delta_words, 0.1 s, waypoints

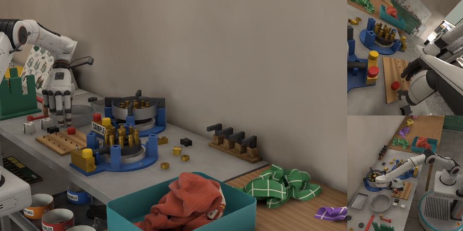R -419 641 1925, 1 100 -6, 3 -6 -100, 44, tips 21 34 177, 34 99 178, 9 99 178, -14 57 94, -30 55 84. Base. Camera 1513, 0 31 95, 100 1 0

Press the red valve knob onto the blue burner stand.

R right 1 down 3 tipaway 1 open 1t500499500i500500500m500500500r500500500l500500500 B500500500
